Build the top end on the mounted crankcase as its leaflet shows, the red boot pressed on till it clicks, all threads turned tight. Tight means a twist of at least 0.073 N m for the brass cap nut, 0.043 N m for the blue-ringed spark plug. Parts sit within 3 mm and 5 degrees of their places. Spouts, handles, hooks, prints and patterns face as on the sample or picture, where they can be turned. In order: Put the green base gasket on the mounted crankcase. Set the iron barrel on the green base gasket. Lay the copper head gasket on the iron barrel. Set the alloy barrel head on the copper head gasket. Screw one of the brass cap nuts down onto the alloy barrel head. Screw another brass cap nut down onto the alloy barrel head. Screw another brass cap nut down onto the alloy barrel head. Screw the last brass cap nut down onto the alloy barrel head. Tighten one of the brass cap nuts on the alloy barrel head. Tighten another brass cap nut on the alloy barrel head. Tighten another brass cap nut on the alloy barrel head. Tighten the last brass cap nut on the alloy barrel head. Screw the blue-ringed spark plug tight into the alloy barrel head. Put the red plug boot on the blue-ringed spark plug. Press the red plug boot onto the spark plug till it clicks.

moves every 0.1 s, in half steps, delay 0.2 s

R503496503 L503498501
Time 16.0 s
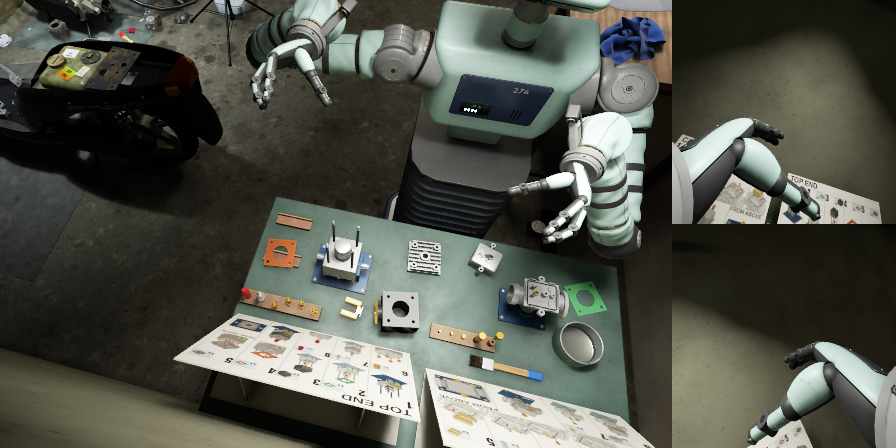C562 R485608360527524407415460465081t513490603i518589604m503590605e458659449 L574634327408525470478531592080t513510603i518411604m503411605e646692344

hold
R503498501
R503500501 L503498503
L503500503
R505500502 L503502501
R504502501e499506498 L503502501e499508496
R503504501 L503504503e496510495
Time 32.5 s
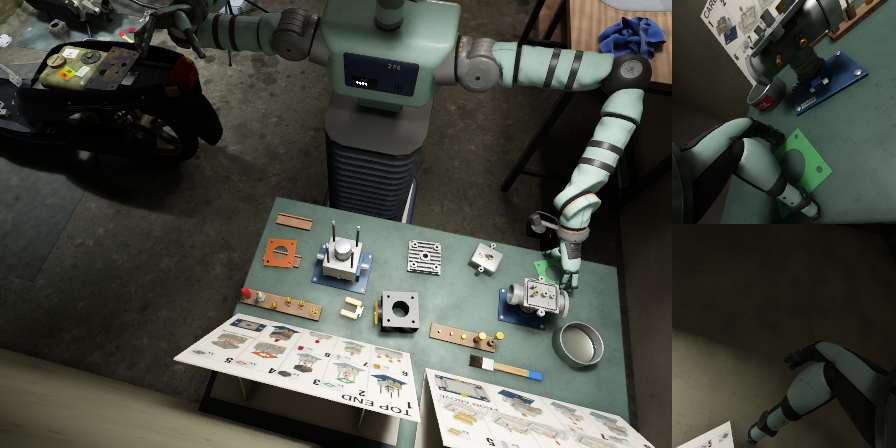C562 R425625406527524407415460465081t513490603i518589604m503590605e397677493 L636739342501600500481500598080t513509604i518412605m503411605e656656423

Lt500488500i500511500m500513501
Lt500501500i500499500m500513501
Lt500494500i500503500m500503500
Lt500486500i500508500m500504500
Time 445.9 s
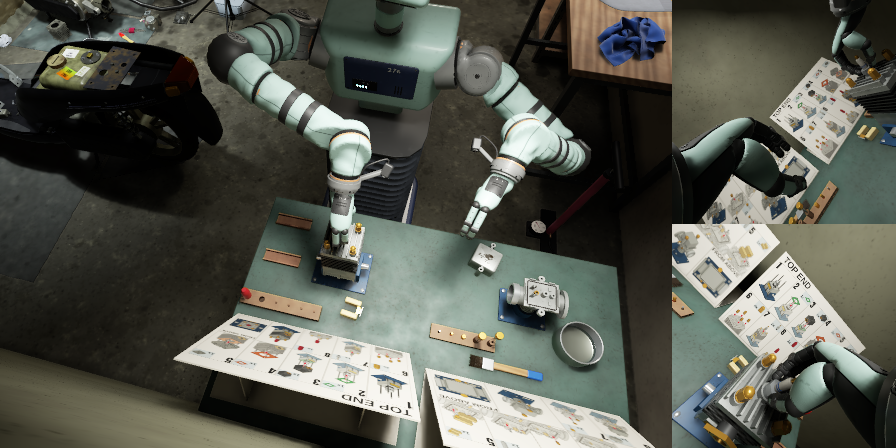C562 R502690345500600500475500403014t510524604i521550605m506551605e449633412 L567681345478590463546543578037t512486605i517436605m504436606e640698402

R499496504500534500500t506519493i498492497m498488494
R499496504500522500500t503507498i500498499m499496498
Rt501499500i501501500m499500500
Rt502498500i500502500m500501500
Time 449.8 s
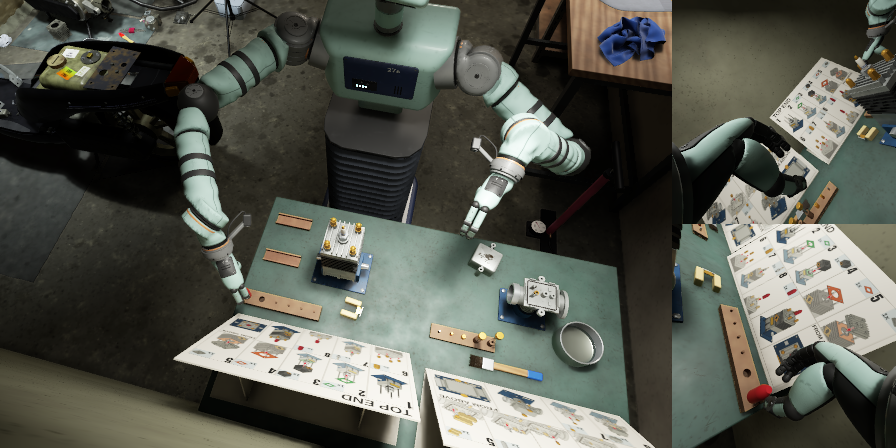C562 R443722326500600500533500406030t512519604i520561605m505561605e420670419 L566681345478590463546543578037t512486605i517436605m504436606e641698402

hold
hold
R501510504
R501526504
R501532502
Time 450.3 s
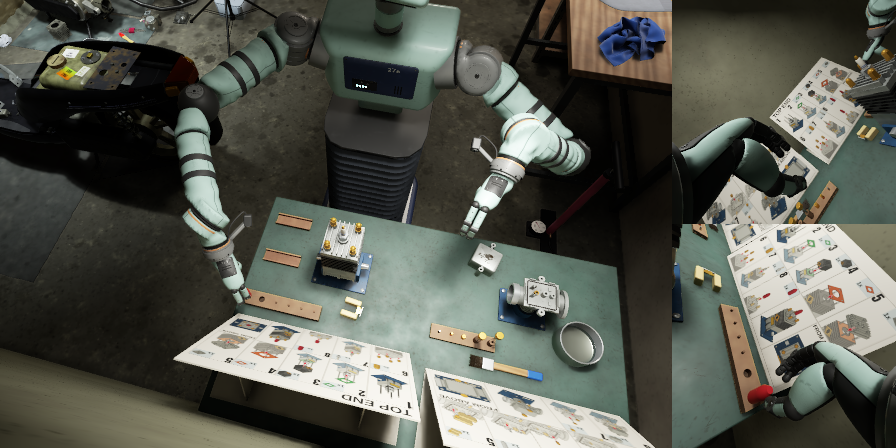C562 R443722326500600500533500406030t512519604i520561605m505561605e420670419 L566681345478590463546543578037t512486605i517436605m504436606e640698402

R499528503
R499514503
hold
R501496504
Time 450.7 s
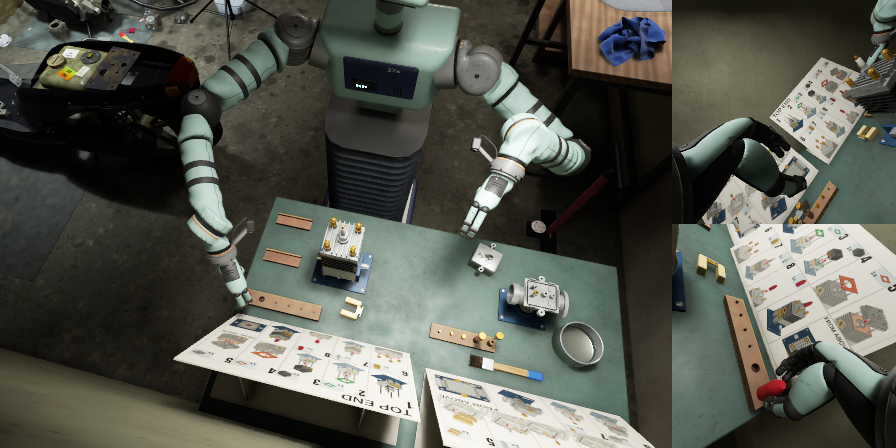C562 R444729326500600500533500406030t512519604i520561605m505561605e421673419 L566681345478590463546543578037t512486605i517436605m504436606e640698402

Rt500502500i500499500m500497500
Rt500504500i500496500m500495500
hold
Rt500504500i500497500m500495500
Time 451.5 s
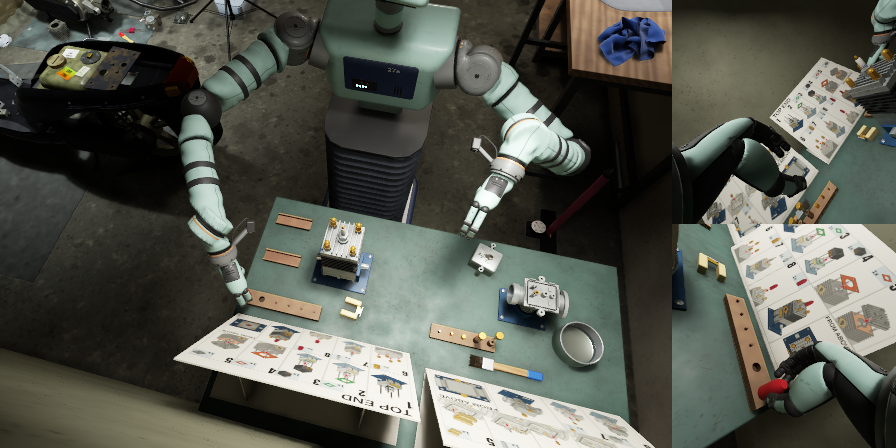C562 R444729326500600500533500406019t513523604i520556605m505553605e421674419 L566681345478590463546543578037t512486605i517436605m504436606e641698402

Rt500498500i500496500m500500499
Ri500496500m500501499
hold
Ri500496500
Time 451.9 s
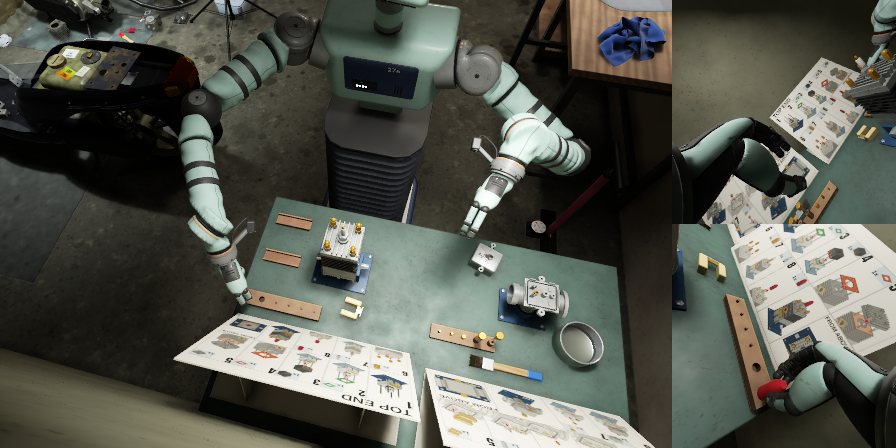C562 R444729326500600500533500406016t513524605i520552605m505551606e421674419 L566681345478590463546543578037t512486605i517436605m504436606e641698402

Rt500504500i500499500m500499500
Rt501509498i500499499m500497499
hold
Rt501508498i499497499m500497499
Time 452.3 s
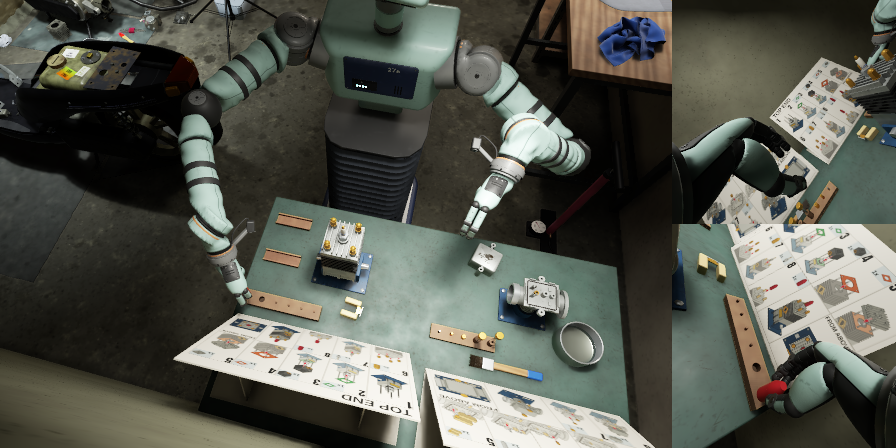C562 R444729326500600500533500406016t512523604i520549605m505552605e421674419 L566681345478590463546543578037t512486605i517436605m504436606e640698402

Rt501508499i499495499m500496499
Rt501509498i499493498m499495498
Rt501510497
R501492502t501511497m499494498
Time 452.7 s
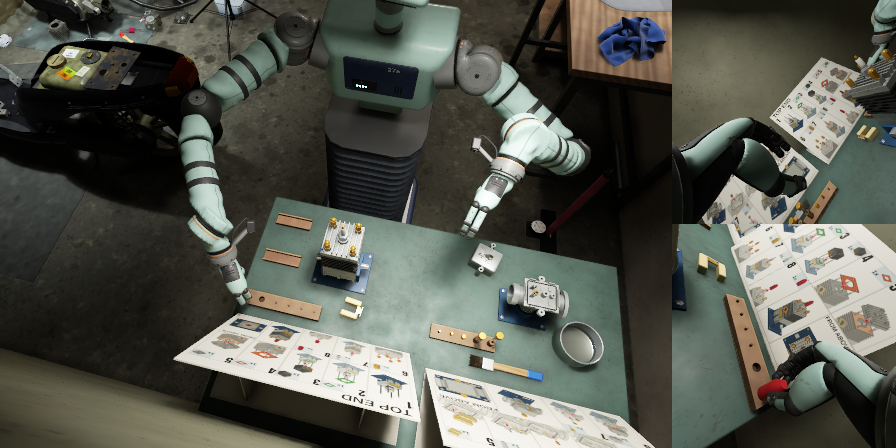C562 R444729326500600500533500406013t513525604i520550605m506551605e421674419 L566681345478590463546543578037t512486605i517436605m504436606e640698402

R501468504500496500500
R506440506500494500500
R527422512500486500500e503462497
R547412520500478500500e505456496
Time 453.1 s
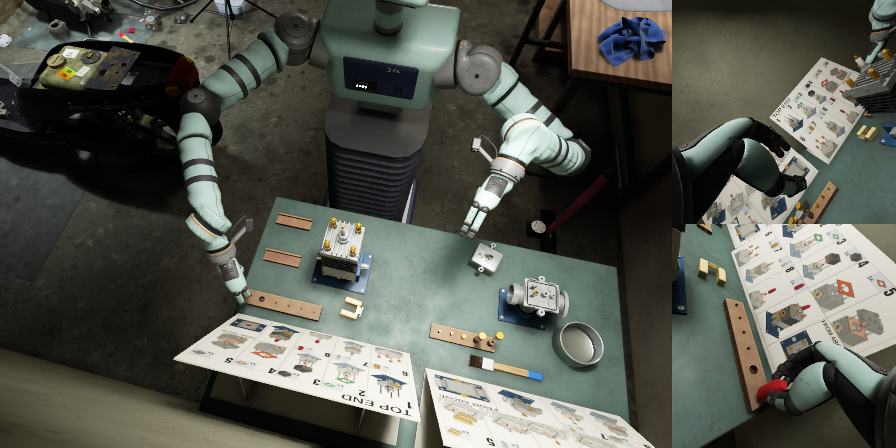C562 R444725326500600500535500406012t513525604i520549605m505550605e420673419 L566681345478590463546543578037t512486605i517436605m504436606e640698402

R563414523502476499500t501512497i498493498
R572418524502476499500t501514496
R576420524500476500500t502515495i498492497m500493497
R574422525500476500500t502516495i499491497
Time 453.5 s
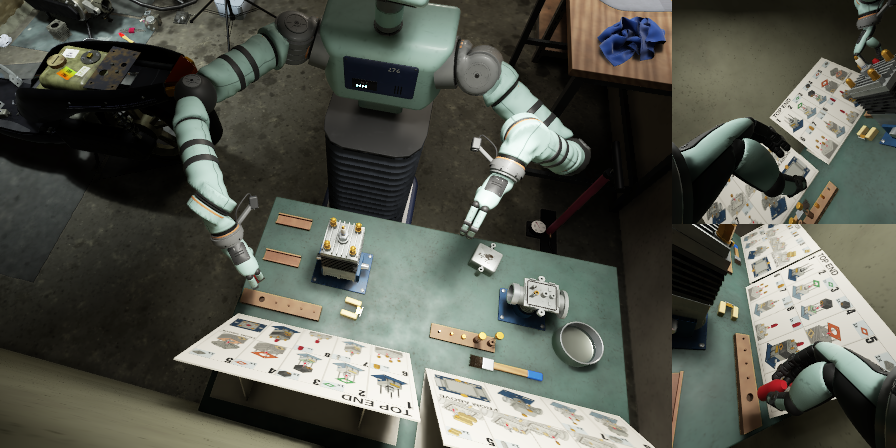C562 R455707330500600500549500413012t512525604i520549605m505550605e420663420 L566681345478590463546543578037t512486605i517436605m504436606e640698402

R574420525500478500500
R574420525502478499500
R574422525502476499500t501511497i498494498m500495498
R575424527499476498500
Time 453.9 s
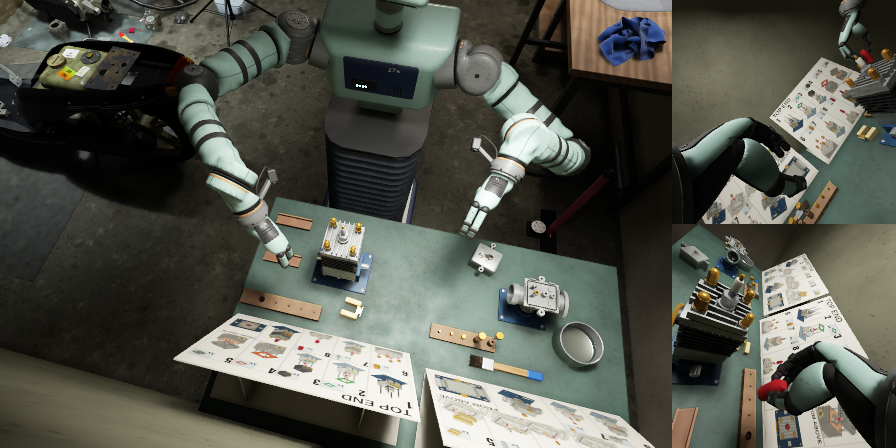C562 R469692334499600500562501421012t512525604i520549605m505550605e424656418 L566681345478590463546543578037t512486605i517436605m504436606e640698402

R578428528499476498500e539464484
R581436531500476500500
R579452532500474500500
R572472530502474499500
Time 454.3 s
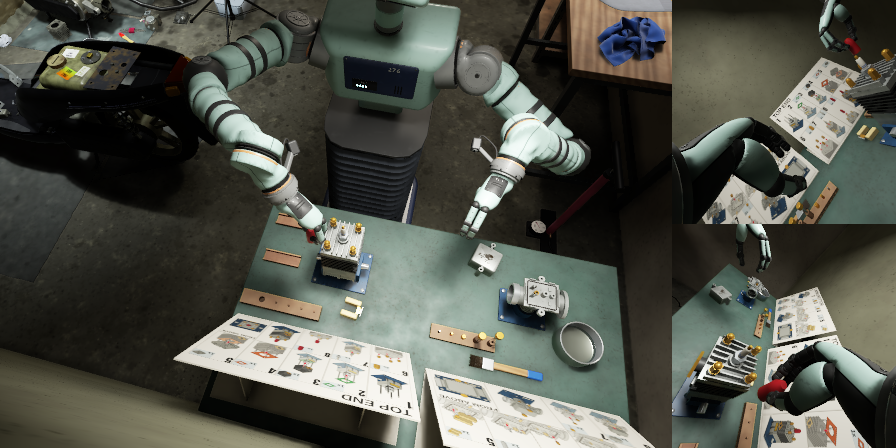C562 R489674340499600500576501436012t512525604i520549605m505550605e431648415 L566681345478590463546543578037t512486605i517436605m504436606e640698402

R548492521501478497500
R521508512499484498500
R504510505
R499504503
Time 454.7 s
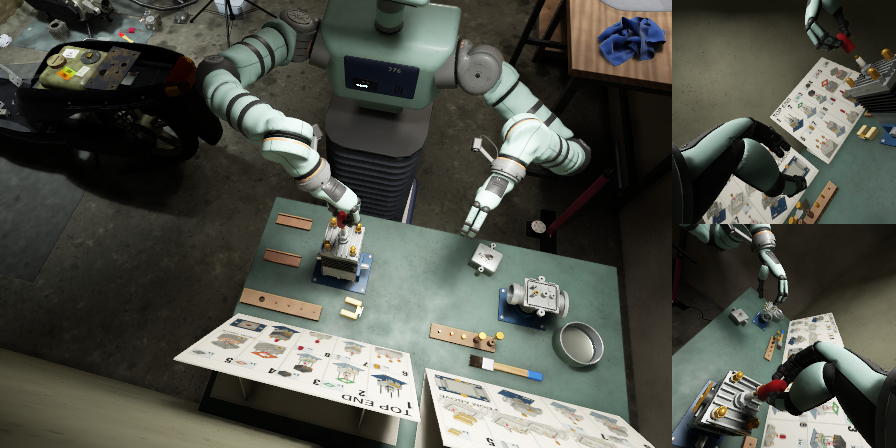C562 R502670345499600500587501450012t512525604i520549605m505550605e439645411 L567681345478590463546543578037t512486605i517436605m504436606e640698402

hold
R499498504
hold
hold
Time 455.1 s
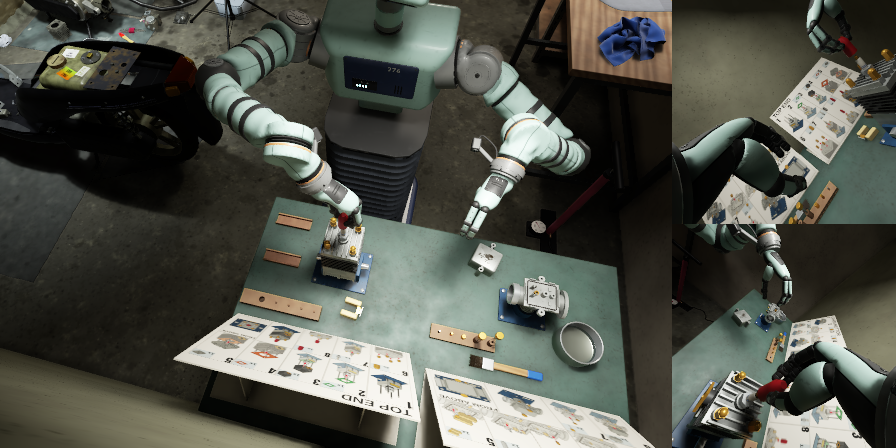C562 R503672345499600500588501452012t512525604i520549605m505550605e439646411 L566681345478590463546543578037t512486605i517436605m504436606e640698402

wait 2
R497506503501500497500
R497514503503500497500
R497518503503500497500
R499520503
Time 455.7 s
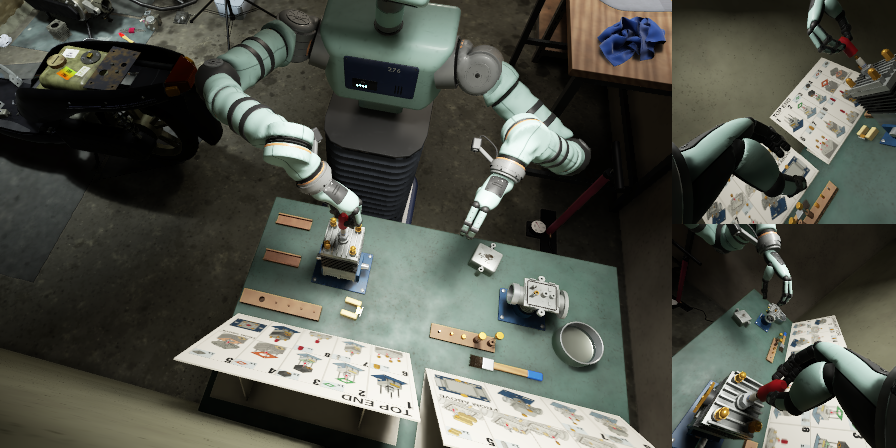C562 R503673345500600501587500452012t512525604i520549605m505550605e438647411 L567681345478590463546543578037t512486605i517436605m504436606e640698402

R499520503
R499518504
R499510504
hold
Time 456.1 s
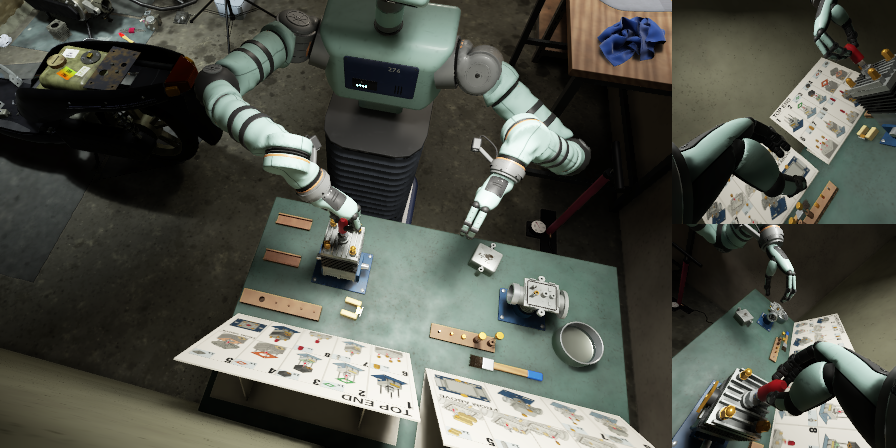C562 R502678345501600502587500452012t512525604i520549605m505550605e437650410 L567681345478590463546543578037t512486605i517436605m504436606e640698402

hold
Rt501508498i499495498m500496499
Rt500503499i500498499m500499499
Rt500499500i500501500m500501500
Rt500499500i500501500
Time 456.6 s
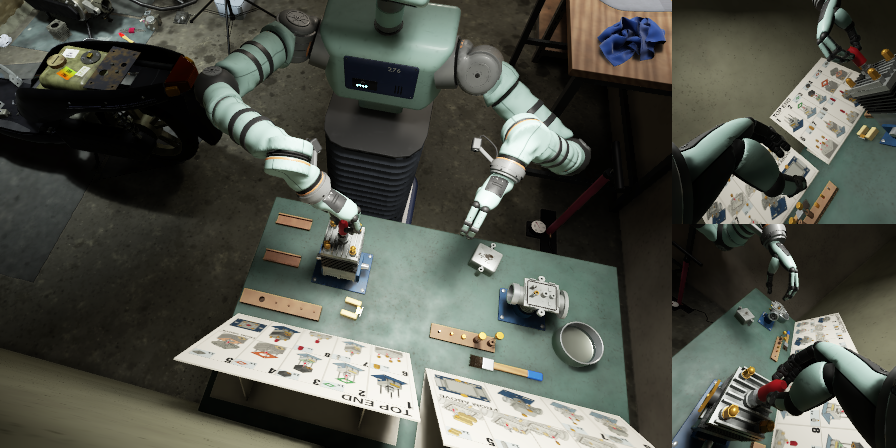C562 R503679345501600502587500452013t512525604i520549605m505550605e437651410 L567681345478590463546543578037t512486605i517436605m504436606e640698402

Rt500498500i500502500m500502500
Rt500498500i500503500m500503500
Rt500496500i500504500m500504500
Rt500498500i500504500m500504500
Rt501500500i500504500m500503500
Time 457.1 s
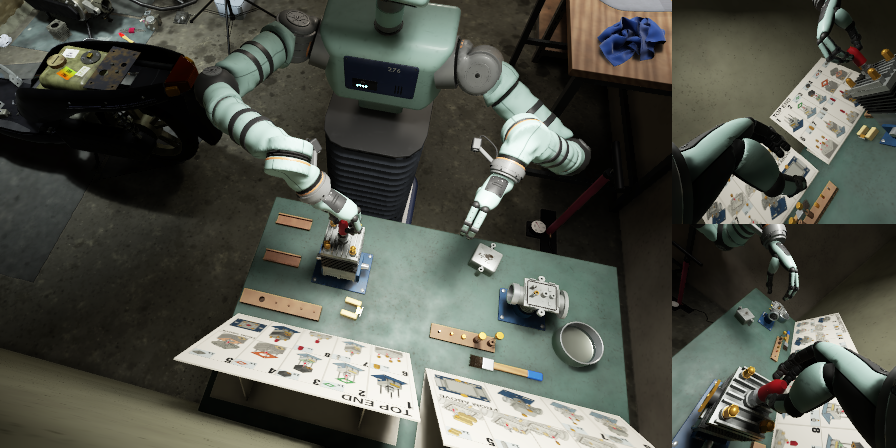C562 R503679345501600502587500452019t512522604i520552605m505553605e437651410 L567681345478590463546543578037t512486605i517436605m504436606e640698402

hold
R497494503
R497486503496500501500
R497480503495500504500
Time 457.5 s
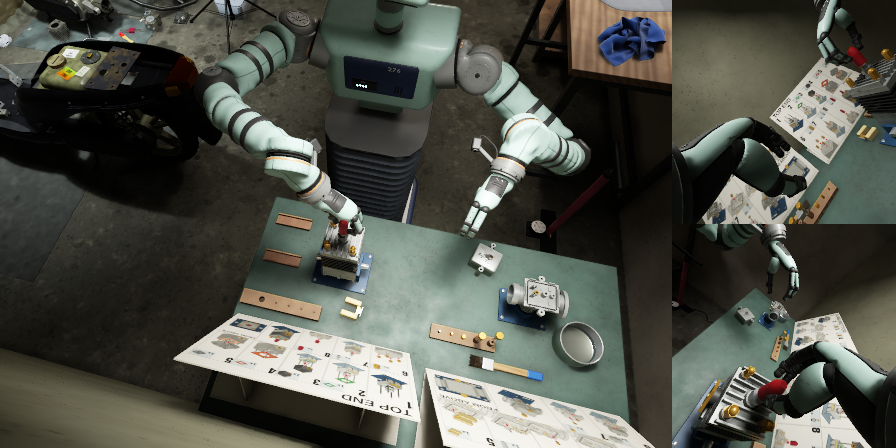C562 R503679345501600502587500452023t513521604i520557605m505557605e437651410 L567681345478590463546543578037t512486605i517436605m504436606e640698402

R497484503
hold
hold
Rt500504500i500497500m500498500
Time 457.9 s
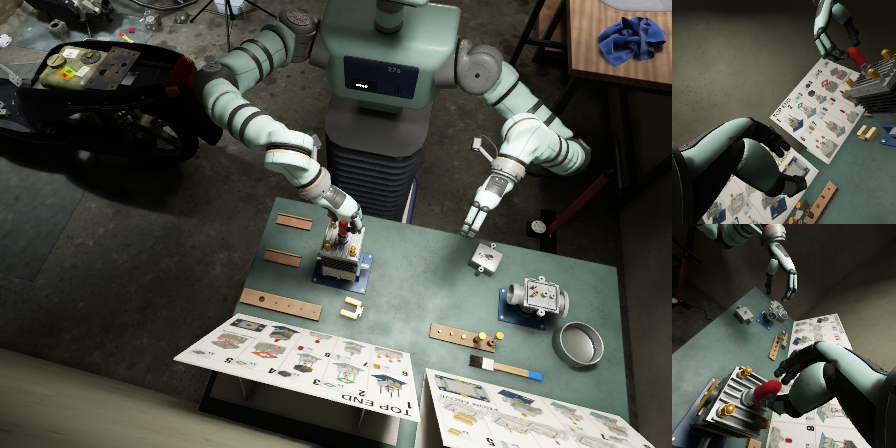C562 R502677345500600500587500452023t513521604i520557605m505557605e437649411 L567681345478590463546543578037t512486605i517436605m504436606e640698402

Rt500506500i500495500m500496500
Ri500495500m500496500
R499496504t500505500i500495500m500495500
Rt500504500i500495500m500495500
Rt500504500i500495500m500495500
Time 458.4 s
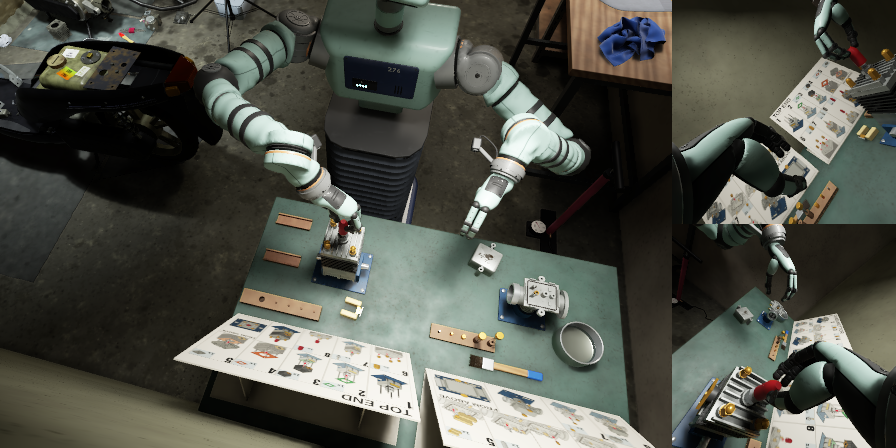C562 R502677345500600500587500452014t513526605i520552605m505553605e437649411 L567681345478590463546543578037t512486605i517436605m504436606e640698402

Rt500499500i500499500m500495500
Rt500505498i499497499m500499499
Rt501513496i499494498m500496498
Rt502518494i498491497m500494496
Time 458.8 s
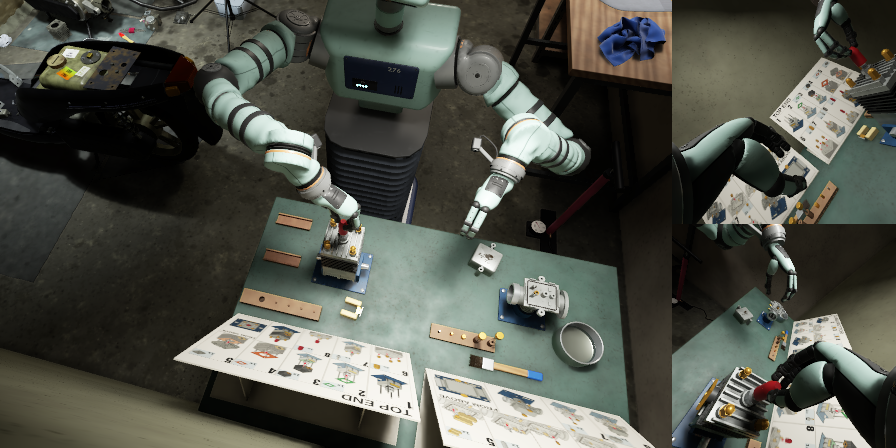C562 R502676345500600500587500452010t513527605i520550606m505549606e437649411 L567681345478590463546543578037t512486605i517436605m504436606e640698402

Rt502513496i499493498
Rt502513496i498492497m500492496
hold
Rt502515495i498491497
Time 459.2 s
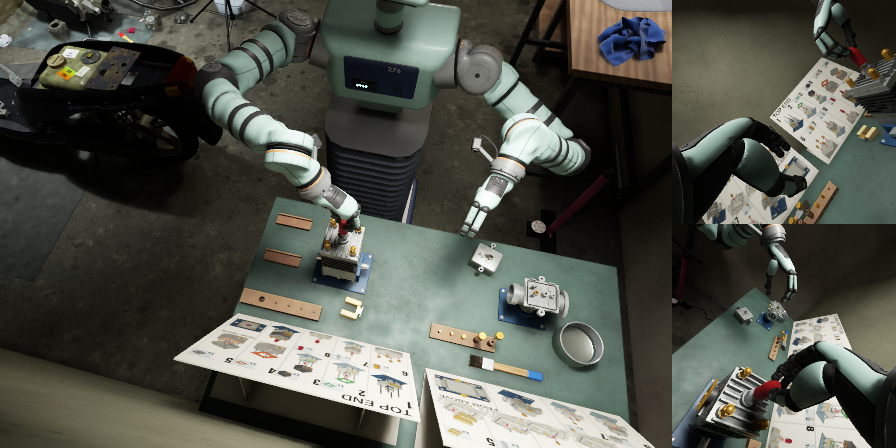C562 R502676345500600500587500452008t512529604i520549606m505550605e437649411 L567681345478590463546543578037t512486605i517436605m504436606e640698402

Rt502518493i498491496m499491496
Rt502519493
R499504503i498491496
R498508501t503518493
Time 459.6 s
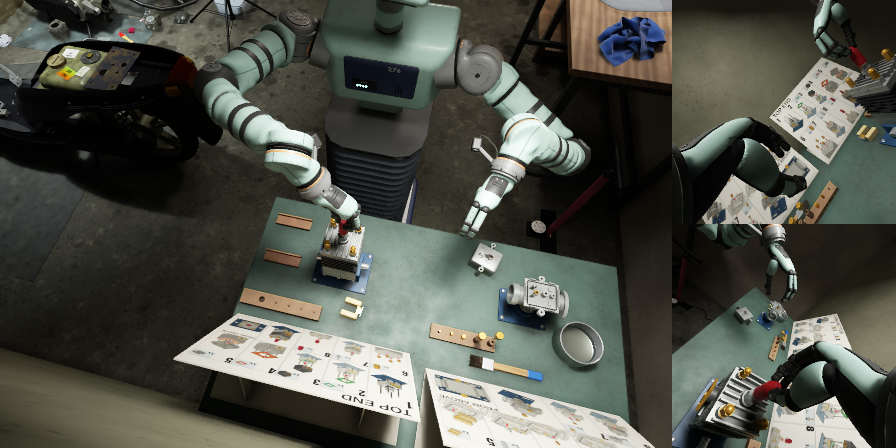C562 R502676345500600500587500452007t512529604i520548605m505549605e437649411 L567681345478590463546543578037t512486605i517436605m504436606e640698402

R498512501
R498516501
hold
R496516499
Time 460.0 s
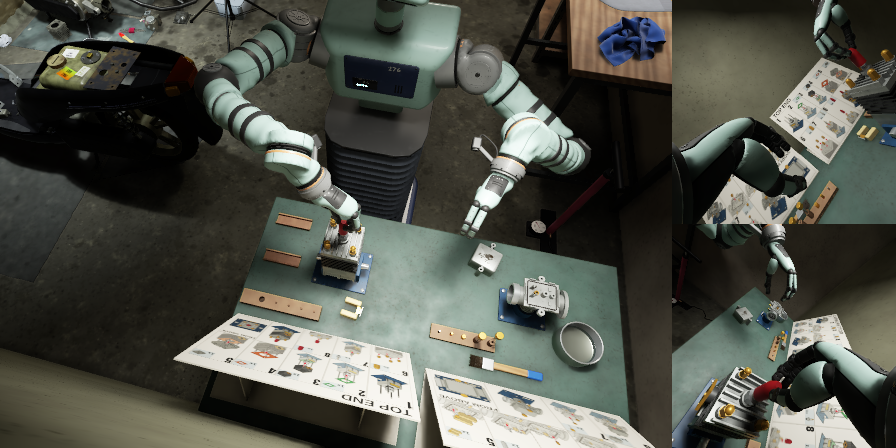C562 R502677345500600499587500451007t511530604i520549605m504549604e437649411 L567681345478590463546543578037t512486605i517436605m504436606e640698402

hold
hold
R498518501
R498522501
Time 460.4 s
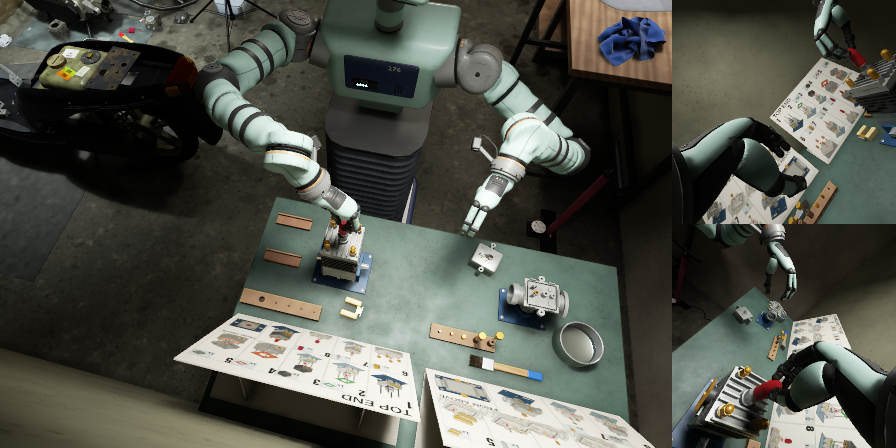C562 R502677345500600499587500451007t512530604i520549605m504549604e437650410 L567681345478590463546543578037t512486605i517436605m504436606e640698402

R498526501
R496528501
R497530499
hold
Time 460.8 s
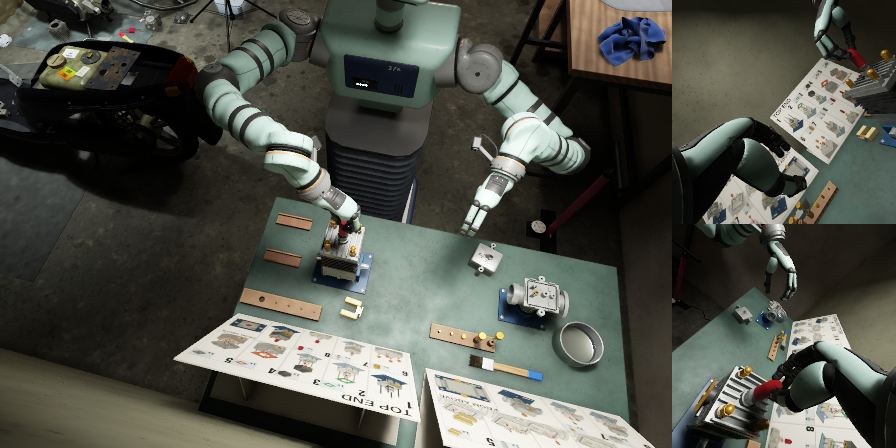C562 R502677345501600499587499451007t512530604i520549605m504549604e437650410 L567681345478590463546543578037t512486605i517436605m504436606e640698402

hold
R496520501
R497510503
R499502503
R499494504
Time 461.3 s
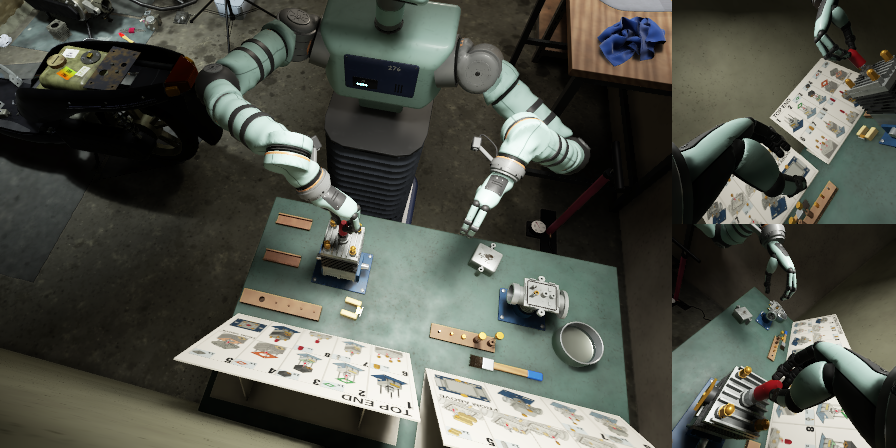C562 R502677345501600499587499451007t512530604i520549605m504549604e437650410 L567681345478590463546543578037t512486605i517436605m504436606e640698402

R498494505
hold
R499496504
R499496504
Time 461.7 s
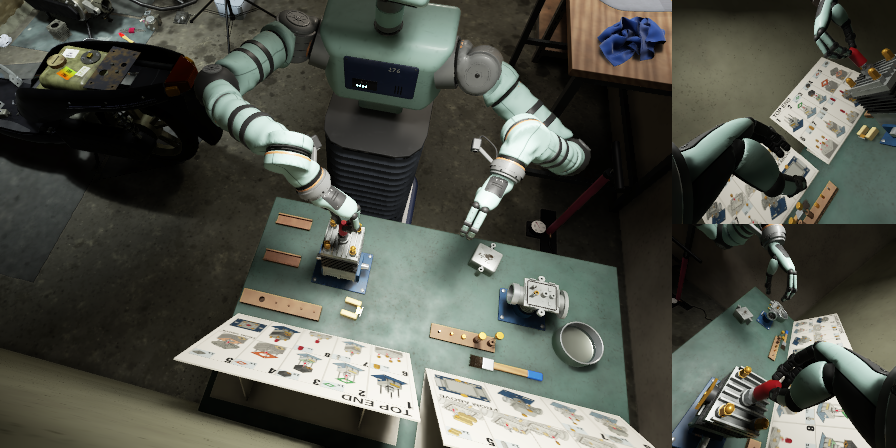C562 R502677345500600500587500451006t512530604i520549605m504548605e437650410 L566681345478590463546543578037t512486605i517436605m504436606e640698402

Rt502513495i499492497m500494497
Rt500505499i500497499m500498499
Rt500499500i500501500m500501500
Rt500499500i499502500m500502500
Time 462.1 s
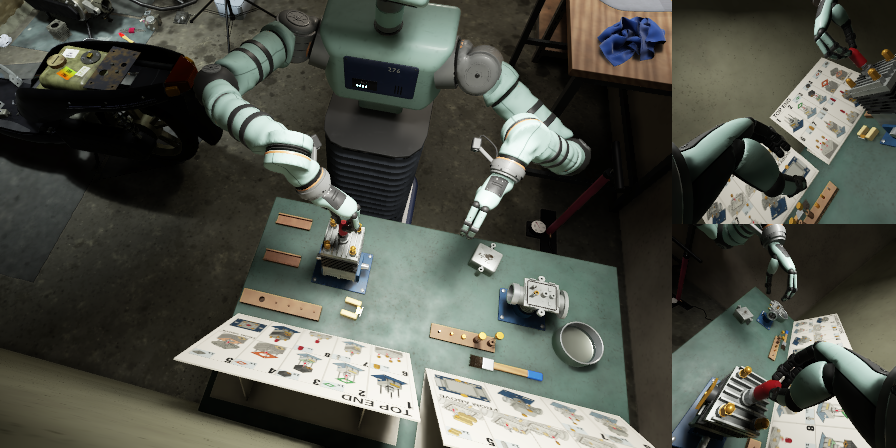C562 R502677345500600500587500452006t512530604i520549605m504548605e437650411 L566681345478590463546543578037t512486605i517436605m504436606e640698402

Rt500499500i499502500m500503500
Rt500498500i500503500m500503500
Rt501494500i500505500m500506500
Rt501493500i500505500m501506501
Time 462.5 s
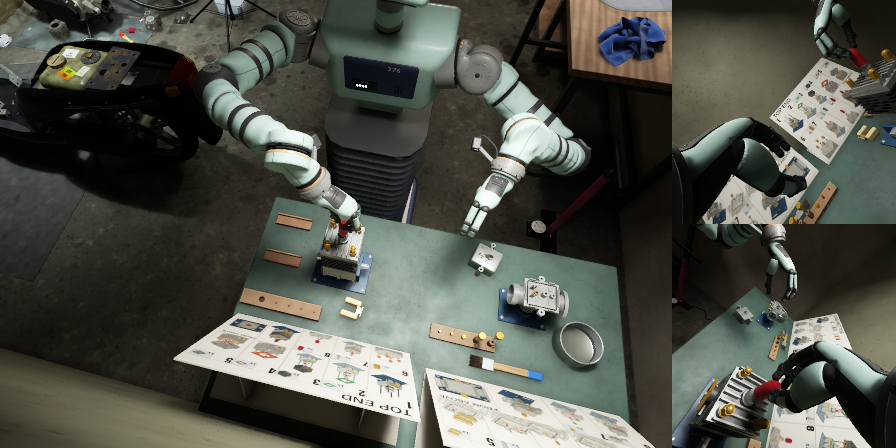C562 R502677345500600500587500452010t512528604i520551605m504550605e437649411 L567681345478590463546543578037t512486605i517436605m504436606e640698402

Rt501495500i500504500
Rm501503500
hold
hold
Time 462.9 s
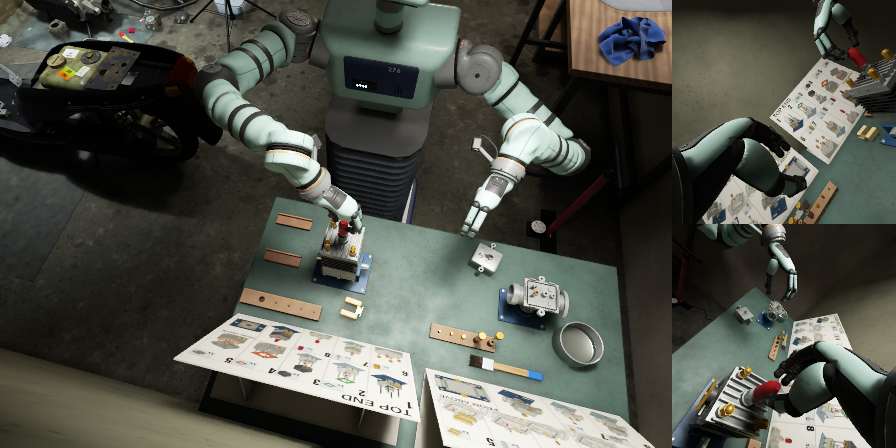C562 R502677345500600500587500452021t512523604i520556605m504556605e437649411 L567681345478590463546543578037t512486605i517436605m504436606e640698402

hold
R496478506497504497500e496488506
R489460512495506491500t500497500i500503500m500502500e484482514
R469460534490512484500t500491500i500508500m500508500
R448470556486518477500t500486500i500513500m500513500
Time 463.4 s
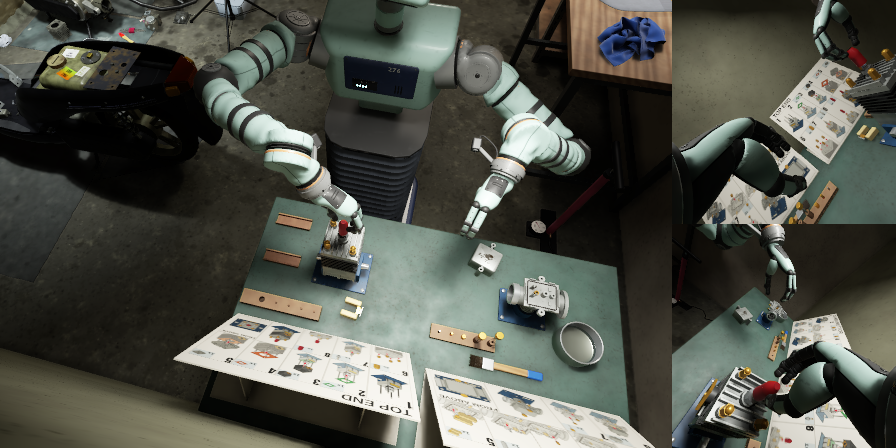C562 R502675345501600499587499451024t513521604i520557605m505558605e437648411 L567681345478590463546543578037t512486605i517436605m504436606e640698402

R433476570483520474500t500484500i500515500m500515500
R431478575482522472500t500489500
R433480576481520475500
R438482570481518477500
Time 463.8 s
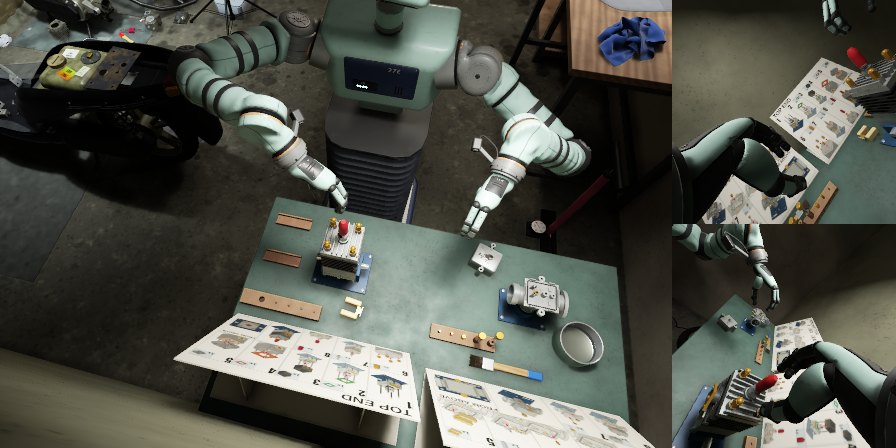C562 R493668355515598488579481442048t512509605i520570605m505570605e419648425 L566681345478590463546543578037t512486605i517436605m504436606e640698402

R452486557485516482500
R467490539492510488500
R480492522495504493500
R489496510
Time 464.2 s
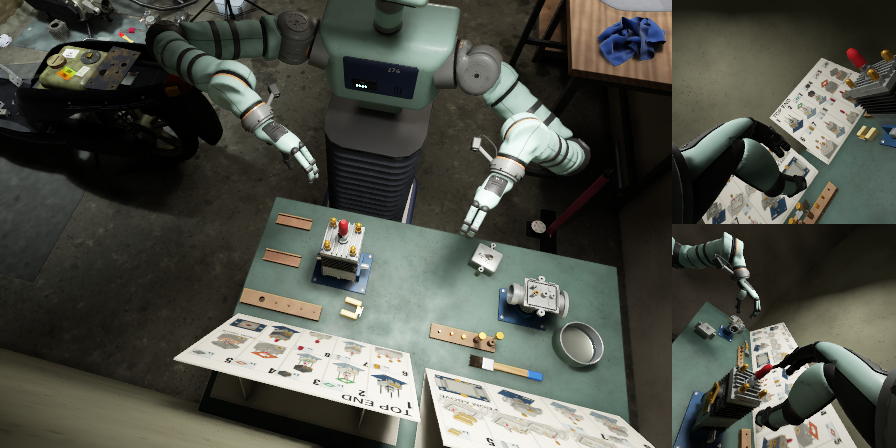C562 R481665368527592472566461436059t512503605i520575605m505575605e404650448 L566681345478590463546543578037t512486605i517436605m504436606e640698402

R498498505500502500500
hold
hold
hold
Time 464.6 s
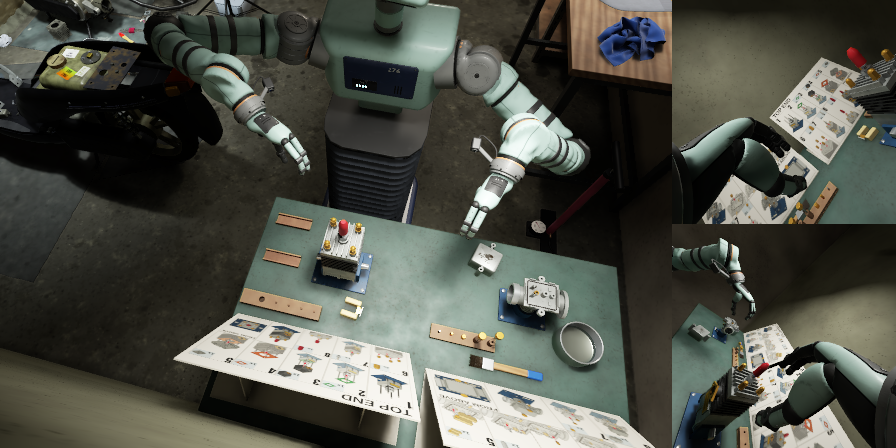C562 R477664372530590468562456435060t512503605i520575605m505575605e402650453 L566681345478590463546543578037t512486605i517436605m504436606e640698402

hold
hold
hold
hold
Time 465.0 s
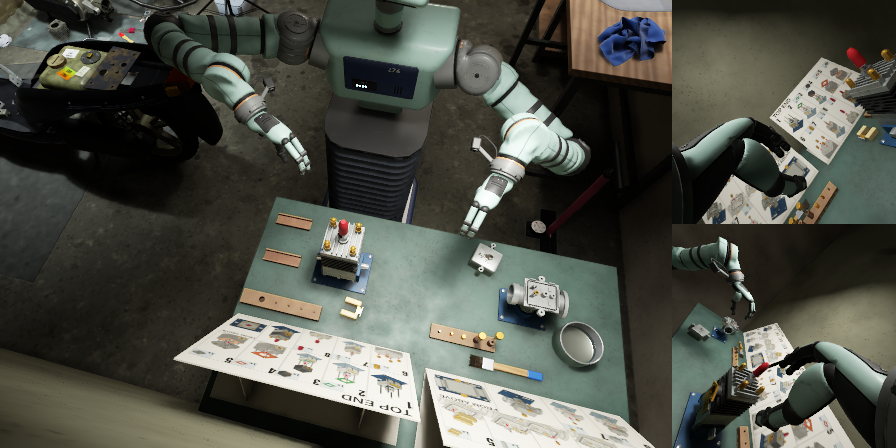C562 R478664372530590468562456434060t512503605i520575605m505575605e402650453 L566681345478590463546543578037t512486605i517436605m504436606e640698402

hold
hold
hold
hold
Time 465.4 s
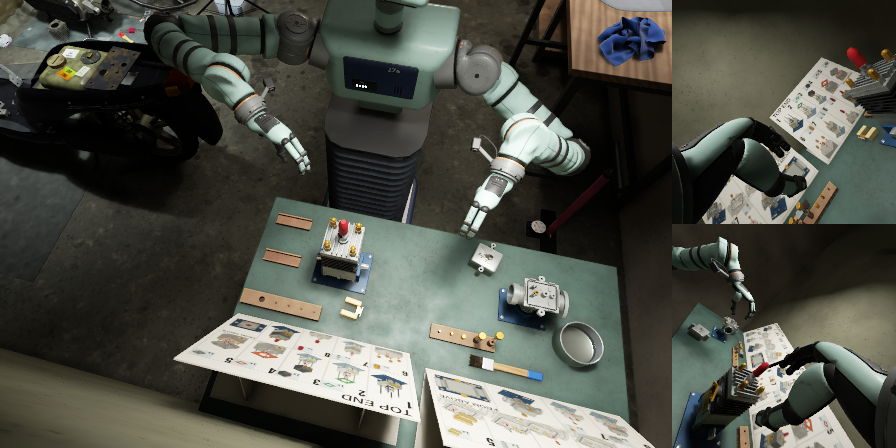C562 R478664372530590468562456434060t512503605i520575605m505575605e402650453 L566681345478590463546543578037t512486605i517436605m504436606e640698402

done
